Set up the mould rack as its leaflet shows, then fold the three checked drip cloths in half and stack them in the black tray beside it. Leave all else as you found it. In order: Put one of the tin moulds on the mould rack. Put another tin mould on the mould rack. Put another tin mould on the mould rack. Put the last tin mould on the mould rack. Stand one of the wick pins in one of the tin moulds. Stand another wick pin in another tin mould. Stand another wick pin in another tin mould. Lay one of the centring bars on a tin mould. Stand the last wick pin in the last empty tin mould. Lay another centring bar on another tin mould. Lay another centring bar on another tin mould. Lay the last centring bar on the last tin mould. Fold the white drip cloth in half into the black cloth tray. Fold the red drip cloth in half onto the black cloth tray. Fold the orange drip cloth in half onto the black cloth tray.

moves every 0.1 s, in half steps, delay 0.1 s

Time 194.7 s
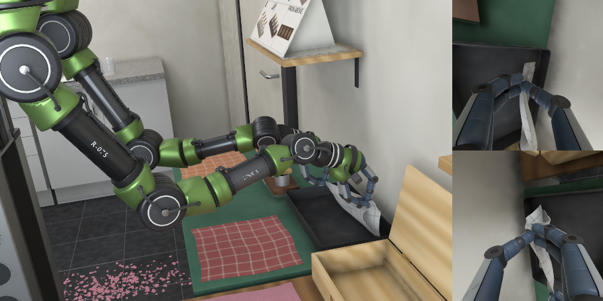C521 R575641512549587509415550486000t500502642i512515646m488517645e452610472 L558648562547588508586452516000t500497642i512485645m488483645e430614560

R490522498
R487522497 L496502501
R482522497
R478520495 L494504499498498501500
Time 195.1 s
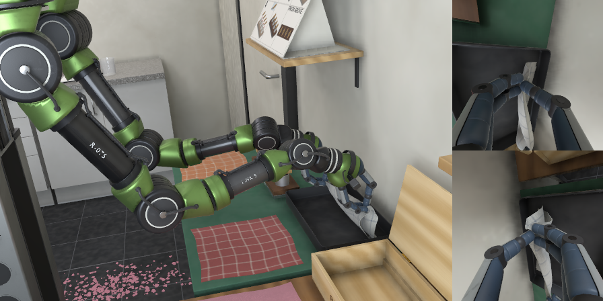C521 R573645512549587509415550486000t500502642i512515646m488517645e451611471 L557649562547588508586452516000t500497642i512485645m488483645e429614560

R475520495498500501500 L493504498
R475518495500500503500 L492508499500500503500
R473520496 L490510498
R473520496500500503500 L489512499500500503500
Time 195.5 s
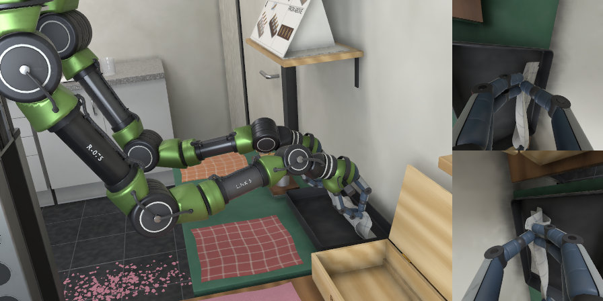C521 R570648511548587509414549485000t500502642i512515646m488517645e448613470 L557650562546588508587453517000t500497642i512485645m488483645e429614560

R473520496498500504500 L487512497
R475520495498500504500 L485514497500500503500
R475522495499500506500 L485516497500500503500
R476522496499500506500 L485520497499500506500
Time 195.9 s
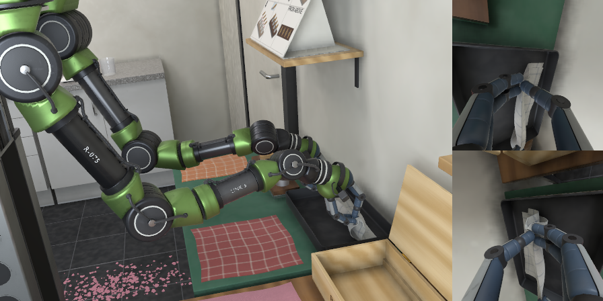C521 R566652510546588508413547485000t500502642i512515646m488517645e445615469 L555653562545589508587454517000t500497642i512485645m488483645e428615560

R476520496499500506500 L485520497498500507500
R476522496498500507500 L483522498498500507500
R478524495499500508500 L483522498498500507500
R479524496499500508500 L483522498499500508500
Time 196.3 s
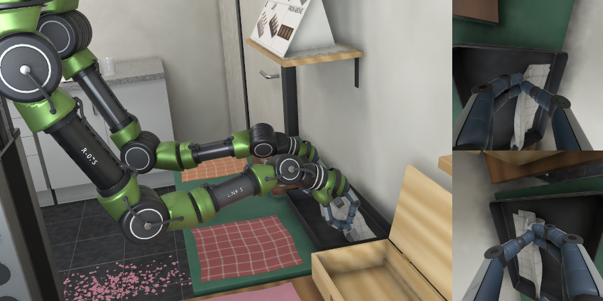C521 R562656510543590507411544485000t500502642i512515646m488517645e443615469 L552656562542591507589458518000t500497642i512485645m488483645e427615560

R479524496499500508500 L486522499499500508500
R479524496499500508500 L487520497499500508500
R482522497498500510500 L489520496498500507500
R485520497 L490516498499500506500
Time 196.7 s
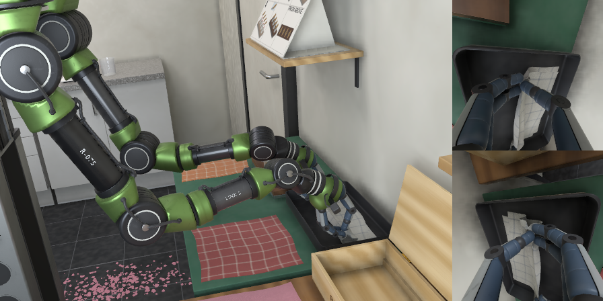C521 R559660509538592507409539485000t500503642i512515646m488517645e442616468 L550660561537592507591462518000t500497642i512485645m488483645e427615560

R487516497498500507500 L492514499
L494508499500500503500
hold
L497500500
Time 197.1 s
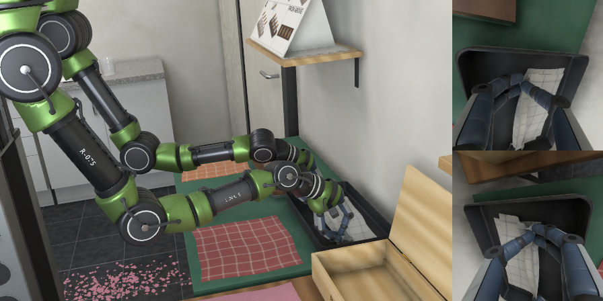C521 R558662509536593506408536484000t500503642i512515646m488517645e442616468 L549662561536593506591464518000t500497642i512485645m488483645e427615560

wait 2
Rt500506497i500491497m500495499 Lt500495497i500508498m500504499
Rt500493501i500498499m500499500 Lt500507501i500502499m500501500
Rt500479503i500506500m500505501 Lt500522503i500494500m500496501
Rt500475503i500509501m500507501 Lt500525503i500491501m500494502
Rt500478502 Lt500522503
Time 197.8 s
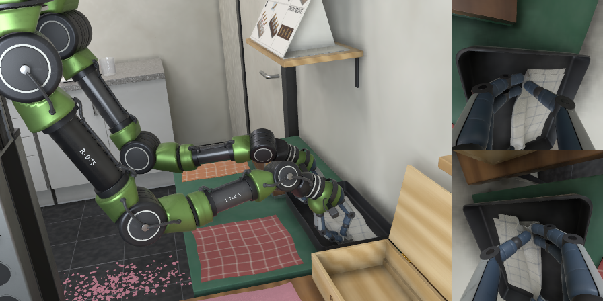C521 R558662509536593506408536484015t500487645i512518646m488520646e442616468 L549662561535593506592464518015t500513645i512482645m488481646e427615560

Rt500488501i500505501 Lt500511501
Rt500495500
Rt500499500
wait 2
R497494500 L496492498
R496488501501500502500 L493486498498500501500
